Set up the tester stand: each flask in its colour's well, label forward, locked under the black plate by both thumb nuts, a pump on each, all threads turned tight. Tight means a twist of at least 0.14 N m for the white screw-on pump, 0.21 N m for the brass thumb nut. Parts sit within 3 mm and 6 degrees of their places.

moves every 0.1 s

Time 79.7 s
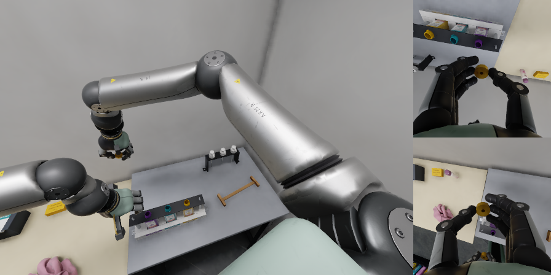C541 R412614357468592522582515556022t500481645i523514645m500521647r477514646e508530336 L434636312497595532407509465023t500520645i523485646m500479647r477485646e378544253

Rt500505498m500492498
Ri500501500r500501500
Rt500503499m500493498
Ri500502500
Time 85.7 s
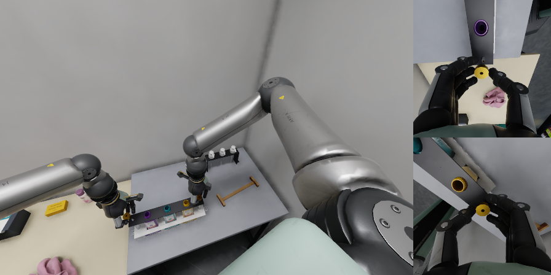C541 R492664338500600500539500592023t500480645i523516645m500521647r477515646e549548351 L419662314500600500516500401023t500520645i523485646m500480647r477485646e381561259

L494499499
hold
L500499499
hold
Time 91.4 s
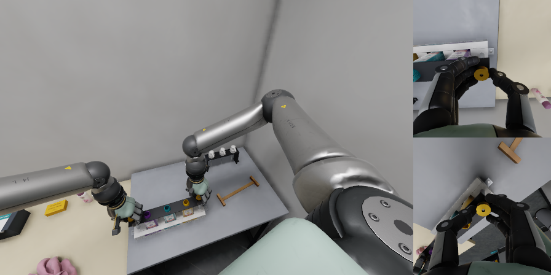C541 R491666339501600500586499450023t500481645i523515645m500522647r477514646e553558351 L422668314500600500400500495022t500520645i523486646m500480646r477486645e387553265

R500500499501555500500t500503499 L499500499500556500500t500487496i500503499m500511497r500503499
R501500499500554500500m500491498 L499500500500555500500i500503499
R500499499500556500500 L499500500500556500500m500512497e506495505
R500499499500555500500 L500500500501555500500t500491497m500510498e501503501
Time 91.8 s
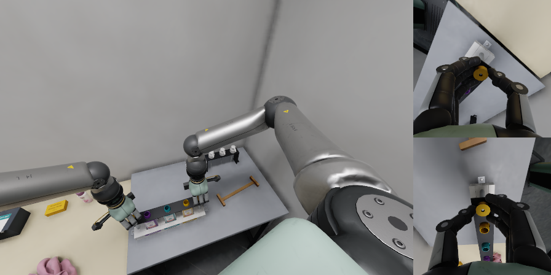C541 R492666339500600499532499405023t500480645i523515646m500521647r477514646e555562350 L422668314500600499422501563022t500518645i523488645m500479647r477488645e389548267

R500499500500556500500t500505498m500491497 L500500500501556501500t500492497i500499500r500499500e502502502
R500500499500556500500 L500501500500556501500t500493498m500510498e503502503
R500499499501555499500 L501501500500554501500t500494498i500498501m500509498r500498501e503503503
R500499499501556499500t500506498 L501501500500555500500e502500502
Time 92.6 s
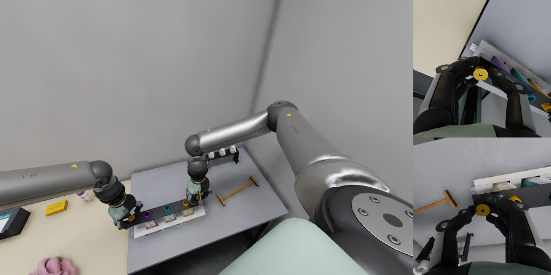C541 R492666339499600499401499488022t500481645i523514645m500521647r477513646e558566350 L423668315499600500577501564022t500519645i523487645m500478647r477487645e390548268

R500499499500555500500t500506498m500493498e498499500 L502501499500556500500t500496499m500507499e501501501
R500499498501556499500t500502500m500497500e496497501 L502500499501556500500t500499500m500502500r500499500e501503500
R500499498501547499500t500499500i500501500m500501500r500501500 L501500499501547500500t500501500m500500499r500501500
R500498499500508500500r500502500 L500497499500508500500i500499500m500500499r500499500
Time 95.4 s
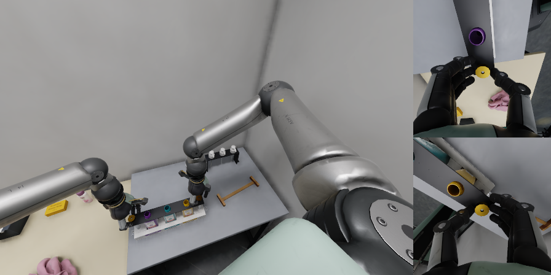C541 R492665338500600500543500590026t500477645i523522646m500521647r477521647e550551351 L423667315500600500512500401026t500523645i523479646m500479647r477479647e383566260

R501500499500489500500t500505500i500496500m500495500r500495500 L500500498500489500500t500499500i500505500m500505500r500505500
Rt500501500i500496500m500499500 Lt500494498i500502499m500503499r500502499
Rt500506498i500498499m500496498r500498499 Lt500484494i500506498m500508497r500506498
R500499499500504500500t500517493i500494498m500490496r500493497 L500500499500504500500t500476489i500509496m500513495r500510496
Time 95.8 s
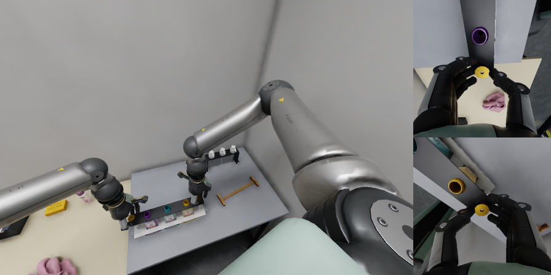C541 R492665338500600500540500592024t500478645i523518646m500520647r477517646e550550351 L423667314500600500516500401022t500520644i523484645m500480647r477484645e383567260

R500499499500523500500t500525489i500490497m500485495r500489496 L501499500501523500500t500479491i500508497r500508497
R501499499501544500500t500522490i500492497m500486495r500492497 L500498501501544500500i500506498m500515495r500506498e503488506
R501499500501553500500t500519492m500484495r500495499 L501498501500553500500t500483493i500502500
R502499501500556500500t500515494i500499500m500485496r500499500 L501498502500556500500t500485494r500501500
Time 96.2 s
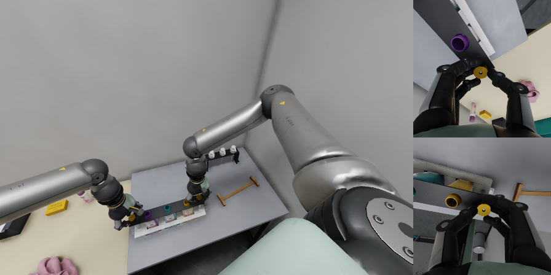C541 R492666338500600500587500550021t500483644i523510643m500522647r477508643e552554351 L423667314500600500454500411021t500518644i523491643m500479647r477492643e384563261

R503499500500556500500t500512495i500501501m500486496r500501501 L502498501501557500500t500487495i500499501m500515495r500499501e505486508
R503499499500556500500t500510496i500503501m500487496r500503501 L502498501501556501500t500488496i500498501r500498501
R503499499500556500500t500509497i500503501m500488497r500504501 L502498501500556501500t500489496i500498501m500514496r500498501
R503499498500556500500t500507497i500503501m500489497 L503499500500556500500t500490496i500498501m500513496r500498501
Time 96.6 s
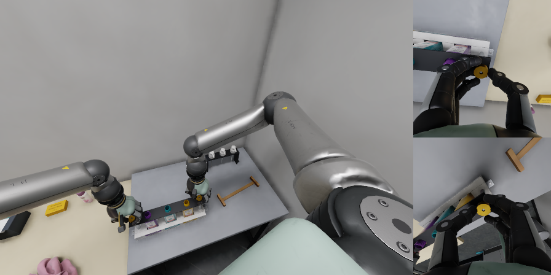C541 R492666338500600500595500469022t500482644i523512644m500522647r477510644e555559350 L423668314500600499403500475022t500519644i523489644m500479647r477490644e386557263

R502499498500555499500m500487496r500503501e502506500 L503499499500555500500t500490497i500498501r500498501e507486508
R502499497500555499500i500502501m500488497 L502498499501556500500t500491497i500498501m500512497r500498501
R501499497500555500500t500509497 L502498499501557500500m500511497e509483508
R500499497500554500500t500511496i500500501r500499500 L502499498500555500500t500491497i500498500r500498500
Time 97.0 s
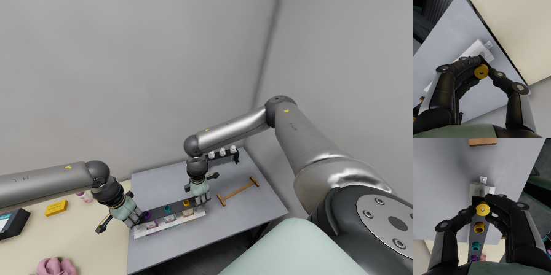C541 R492666338500600499542499409022t500480645i523514645m500520647r477512645e556562350 L423668314500600500416500554022t500520645i523488645m500480647r477488645e388551265

R500499497500556500500i500499500 L502499498500556501500m500510497
R500499497500556500500m500488496 L502499498500556501500t500492497e506496505
R500499497501555500500 L501499498500555500500t500491497e501502501
R499499497501555499500t500510497m500489497e498504500 L500499498500556500500t500490496e500501500
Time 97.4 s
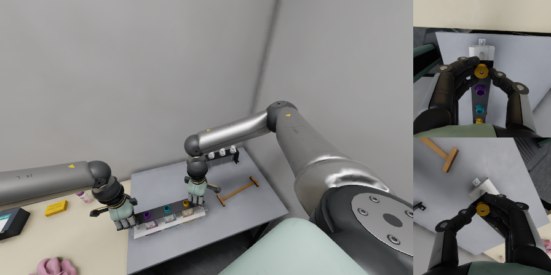C541 R492666338500600500460500408022t500480645i523513645m500520647r477511645e558566349 L423667314500600499484501599022t500520645i523486645m500480647r477487645e389547267

R498499498500555500500r500501500e496496501 L500499498501556500500t500489496i500501500m500511496r500501500e500501500
R498499498500554500500i500501500 L500499498500554500500t500488496i500502500m500512496r500502500e501500501
R499499498500555500500t500510497 L500499498500555500500e501501501
R499499499500556500500t500509497m500490497e498501500 L500499498500556500500e499502500
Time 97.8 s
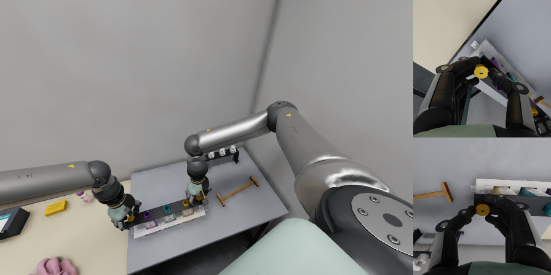C541 R492666338500600499406499467022t500480645i523514645m500520647r477512645e558566349 L423667314500600499562500578022t500519645i523488645m500479647r477489645e390547267

R498499499500555500500e496496501 L499499498501555501500t500489496e499500500
R498499499501556500500t500507498m500492498 L499499498501555501500t500493498m500509498e501501501
R499499499501555500500t500502499m500497499 L499499498500555500500t500498499m500503499e501500501
R499499500500547500500t500500499m500501500e497498501 L498499499500547500500t500501500i500499500m500499500r500499500e499503500
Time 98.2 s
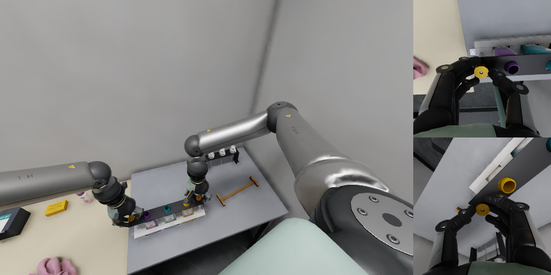C541 R492666338499600500412499547024t500479645i523514645m500521647r477512645e558566350 L423667314500600500600500508023t500520645i523488645m500479647r477489645e389547267

R499499500500509500500t500499500i500501500r500501500 L498498499500509500500
R499498499500468500500m500501500r500502500e494489502 L499498498500467500500i500498500m500499500r500498500
R499499498500449500500t500500499i500502500m500502500 L499499498500448500500t500500499i500498500m500499500r500498500
R499499498500444500500t500498500i500504500m500503500r500504500 L499499499501445500500t500502499i500496500m500497499r500496500
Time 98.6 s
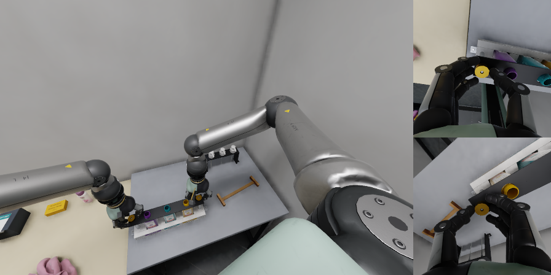C541 R492666338500600500400500504027t500477645i523515645m500522647r477514645e556562350 L423667314499600500586501551027t500522645i523486645m500478647r477487645e387551266

R500499498500444500500t500495500i500508501m500505500r500508501 L499499499500445499500t500505500i500491501m500495500r500491501
R500499499500445500500t500494500i500508501m500503499r500509501 L500500499500445499500t500506500i500491502m500497500r500490502
R500500499500445500500r500508501 L501500498500445500500t500505500i500492502m500499500
R500499499500444500500t500499500i500504501 L501499498500444500500t500502500r500495501
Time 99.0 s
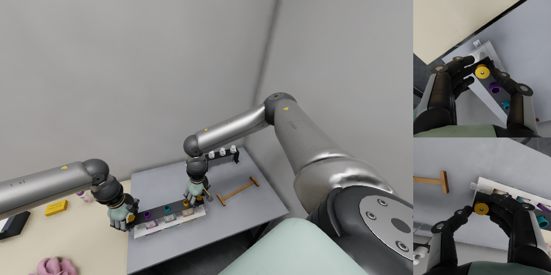C541 R492666338500600500430500428036t500472645i523523646m500525647r477523646e555559350 L423667314500600500520500598035t500528645i523477647m500475647r477478646e385558262

R501499498500445500500r500503501 L501499499500445500500e500508499
R501499498500446501500 L501500499500446500500t500499500r500498500
R501499499500445500500t500501500e494489501 L500499499500445500500i500499500
R500499499500444500500 L500500498500444499500
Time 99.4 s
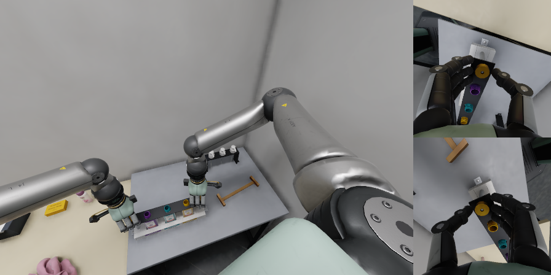C541 R492665338500600500506500400035t500473645i523525647m500525647r477525646e553556351 L423667314500600500441500581035t500527645i523476647m500475647r477475646e384563261

R499499499500444500500 L500499499500445499500e500512498
R500499499500445500500 L500499499500445500500e501508499
R501499499500446500500 L501499499500445500500e501503500
R501500498499446500500 L501500498500445500500e502497503
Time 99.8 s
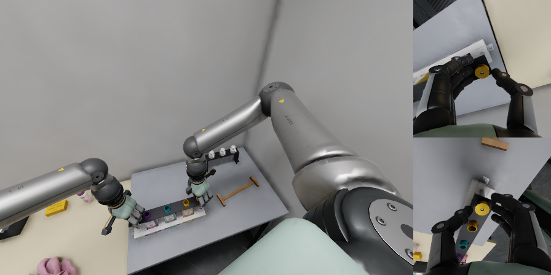C541 R492666338501600500578499437035t500473645i523525647m500525647r477525646e551552351 L423667314500600500401500510034t500527645i523475647m500475647r477475646e383567260

R501499499500446500500e496496500 L500499499500446500500
R500499499500445501500e502505500 L501499499500445499500e501501501
R500499499500444500500 L500500499500445499500e501501501
R501500499500445500500e497499500 L500499500500446500500e501500501
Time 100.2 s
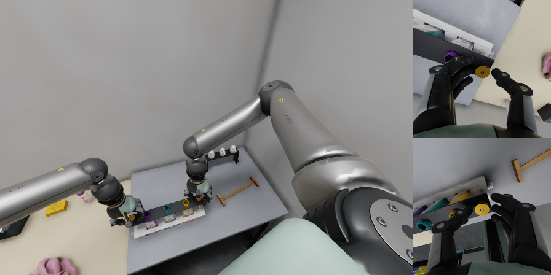C541 R492666338501600500600499505035t500473645i523525647m500525647r477525646e550551351 L423667315500600500419500442034t500527645i523475647m500475647r477475646e383566260

R500499499500445500500e501504500 L500500499500445499500e501501501
R500499499500445500500t500502500i500498500m500498500r500499500 L500499499500445499500t500499500i500502500m500502500r500501500e500503499
R500500499500446500500t500505500i500495500m500495500r500495500e500501500 L500499498500445500500t500495500i500506500m500506500r500505500e501500501
R500499499499449501500t500505500i500495500e503504500 L500499498500449500500
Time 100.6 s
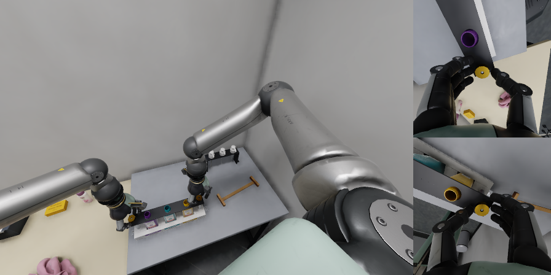C541 R492666338500600501556499583030t500475645i523522647m500523647r477523646e550551351 L423667315500600500497500400029t500525645i523478647m500478647r477477646e383567260

R500499499499468500500t500505500i500495500m500495500r500495500 L500499499500468500500t500495500i500506500m500506500r500505500
R500499499500488500500t500505500i500495500m500495500r500495500 Lt500495500i500504500m500505500r500505500
Rt500505498i500498499m500498499r500498499 Lt500499500i500501500m500501500r500499500
Rt500516493i500493497m500492497r500493497 Lt500489496i500505498m500506497r500504498
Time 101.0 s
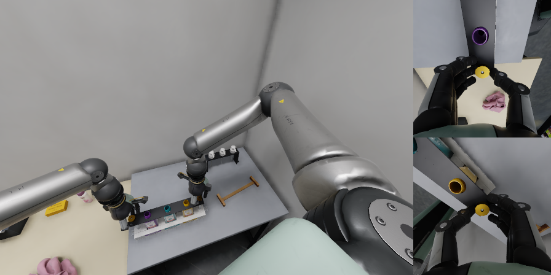C541 R492666338500600500539500592024t500479645i523517646m500521647r477518646e550552351 L423667315500600500516500401024t500522645i523482647m500480647r477481646e383568260

R501499499500504500500t500524489i500489496m500487495r500490496 L500499499500504500500t500480491i500510496m500512495r500509496
R501499500501523500500t500521490 L500499499500523500500t500478490i500511496m500513495r500511496
R501499501501544500500t500520491m500485495 L501499500501544500500m500515495r500508498
R502499501500554500500t500518493m500483495r500497500 L501498501501553500500t500482493m500517495e502487505
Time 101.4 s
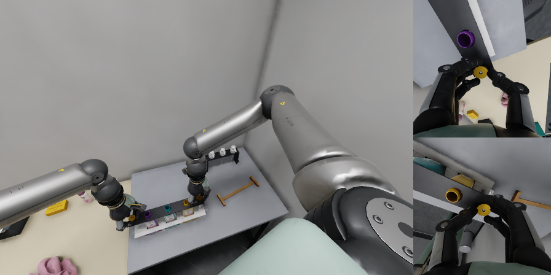C541 R492666338500600500574500567021t500483643i523507643m500522647r477509643e552554351 L423668314500600500473500404021t500518643i523493643m500479647r477491643e384566260

R502499501500556500500t500516494m500484495r500499501 L501498502500555500500t500484494
R503499500500556499500t500514495i500501501r500501501 L502498501500556501500t500486495i500500501m500517495r500499501e505485508
R503499499500556499500t500512496i500502501m500487497r500502501e503506500 L503498501501556501500t500488495i500498501m500516495r500498501
R503499499500556500500t500510496i500503501m500489497r500503501 L503498500500556500500t500489496m500514496r500497501
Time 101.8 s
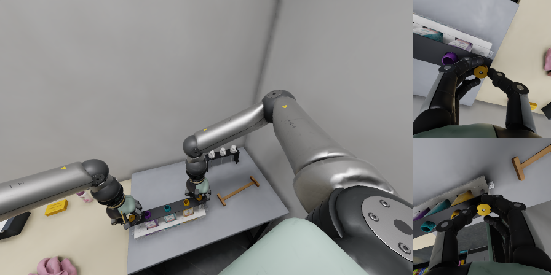C541 R492666338500600500599500490022t500482644i523508643m500522647r477509644e554558351 L423667314500600500411500455021t500518644i523493644m500479647r477491643e385559262

R503499498500555500500t500508497i500504501m500490497r500504501 L503498500500555500500t500490497i500497501m500512497r500497501
R503499498500556499500t500506497i500504501m500491497r500504501 L503499500500556500500t500491497e508485509
R502499497500556499500t500506498i500503501m500489497 L503499499500557500500t500492497i500498501r500498501
R501499497500556500500 L503498498501556501500i500498501r500498501
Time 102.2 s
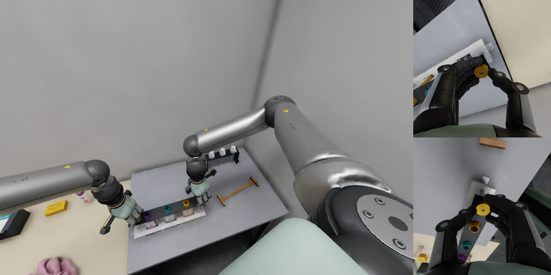C541 R492666338501600500560499420023t500481644i523512645m500521647r477513645e556562350 L423667314500600499407500536022t500519644i523490644m500480647r477488644e387553264

R501499497500555500500t500510496i500499500m500489497r500499500 L502499498501555501500m500511497
R500499497500555500500t500511496e500507499 L502499498500556500500t500492497m500510497e511485509
R500499497500556499500t500512496m500489497 L502499498500557500500i500499500e507489506
R499499497500555499500 L501499498500555500500e505495504
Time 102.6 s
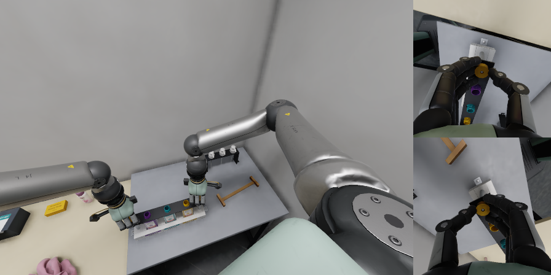C541 R492666338500600499480499402022t500481645i523511644m500521647r477512645e557565349 L423667314500600500464500593022t500520644i523489645m500480647r477487645e389548266

R499499497501556500500t500511496e498500500 L501499498500555500500e500501500
R499499497501555500500t500510497 L500499498501555500500t500490497i500501500m500511497r500501500e500502500
R498499497500556500500t500509497i500501500m500490497r500501500e499503500 L500499498501555500500e501501501
R498499498500555500500e499503500 L500499498500554501500e500502501
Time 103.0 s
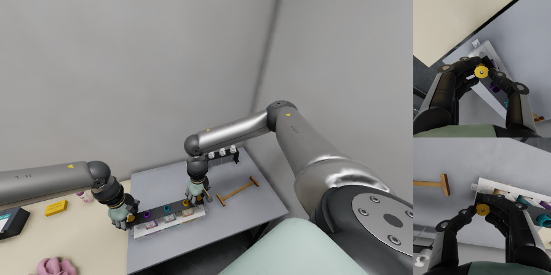C541 R492666338500600500415500448022t500481645i523511644m500521647r477512645e558565350 L423667314500600500544500590022t500520645i523489645m500480647r477488645e389547267

R498499498500555500500e498496501 L500499498500555501500
R498499498500556500500t500509497 L499499498500556500500e501500501
R498499499501557500500t500507498m500493498 L499499499501556500500t500494498m500508498e500503500
R498499499501557500500t500502499m500498499e498501500 L499499499501555500500t500498499m500503499e499503499
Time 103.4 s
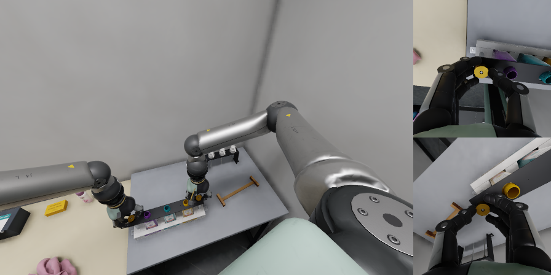C541 R492666338500600500404500528023t500480645i523512644m500521647r477513645e558566350 L423667314500600500596500528022t500520645i523490645m500479647r477488645e389547267

R498499499500548500500t500499500m500501500e496495501 L499499499500547500500t500501500m500500499
R498499500500510500500i500501500r500501500 L499499499500510500500i500499500m500499500r500499500
R499499499500468500500m500501500 L500498499500468500500t500501500i500498500r500498500
R499498499500449500500t500500499i500502500m500502500r500502500e494493501 L500499499500449500500m500499500
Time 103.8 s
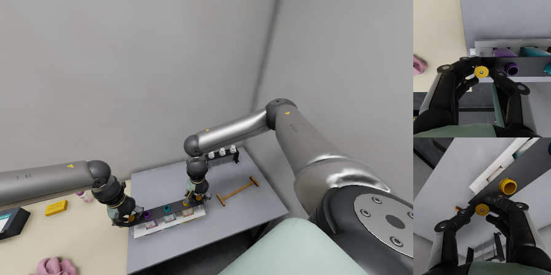C541 R492666338500600500403500525026t500478645i523513644m500522647r477513645e557564350 L423667314500600500595500531026t500522645i523489645m500478648r477487645e389548267

R499498499500445501500t500498499i500504500m500503500r500504500 L499500498500445500500t500503500i500496500m500497500r500496500
R499499499500444501500t500495500i500509501m500505500r500508501e494491501 L499500498501444500500t500507500i500490501m500495500r500491501
R500500498500445500500t500495500i500510502m500503500r500509502 L500499498500445499500i500489501m500496499r500490501
R500499498500445500500t500496500m500501500 L501499499500445499500i500491501m500499499r500492501
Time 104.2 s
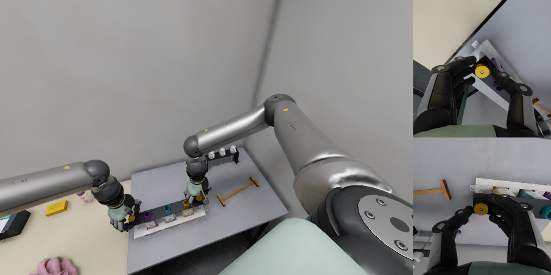C541 R491666338500600499417500444035t500474645i523521646m500526647r477521646e555561350 L423667314500600500540500592035t500527645i523479646m500474647r477479646e386555264

R501499498500446500500t500499500i500505501r500505501 L501500499500446500500t500501500i500494501
R501499499500445500500 L500500498500445500500t500499500m500501500
R500499499500444500500 L500499499500444500500e499509498
R500499499500444500500 L501499499500444500500
